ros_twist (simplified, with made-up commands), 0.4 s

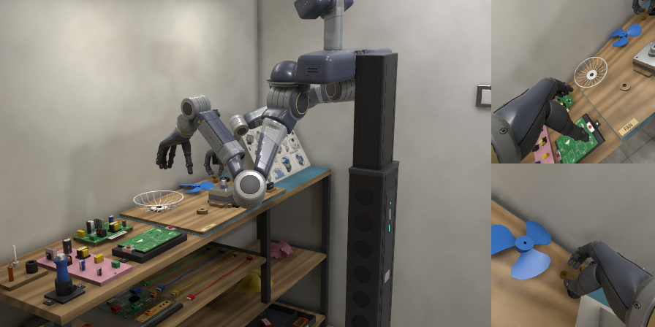R 623 -157 881, 0 0 -100, 100 -1 0, 29, tips 15 25 125, 24 69 125, 6 69 126, -10 40 66, -22 39 60. L 410 334 1041, 0 0 -100, -98 21 0, 96, tips 15 9 124, 21 -102 125, 4 -102 125, -12 -103 122, -27 -100 105. Base. Camera -680 1646 1476, 52 -82 -24, -84 -53 -2

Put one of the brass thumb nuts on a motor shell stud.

right_twist: {linear: {x: 0.000, y: -0.001, z: -0.060}, angular: {x: 0.00, y: 0.00, z: 0.00}}
right_gripper: {position: 0.028}
right_thumb: {thumb_x: 0.000, thumb_y: 0.000, thumb_z: 0.000}
right_index: {index_x: 0.000, index_y: 0.000, index_z: 0.000}
right_middle: {middle_x: 0.000, middle_y: 0.000, middle_z: 0.000}
right_ring: {ring_x: 0.000, ring_y: 0.000, ring_z: 0.000}
right_little: {little_x: 0.000, little_y: 0.000, little_z: 0.000}
left_twist: {linear: {x: 0.000, y: 0.000, z: 0.000}, angular: {x: 0.00, y: 0.00, z: 0.00}}
left_gripper: {position: 0.095}
left_thumb: {thumb_x: 0.000, thumb_y: 0.000, thumb_z: 0.000}
left_index: {index_x: 0.000, index_y: 0.000, index_z: 0.000}
left_middle: {middle_x: 0.000, middle_y: 0.000, middle_z: 0.000}
left_ring: {ring_x: 0.000, ring_y: 0.000, ring_z: 0.000}
left_little: {little_x: 0.000, little_y: 0.000, little_z: 0.000}
cmd_vel: {linear: {x: 0.000, y: 0.000}, angular: {z: 0.000}}
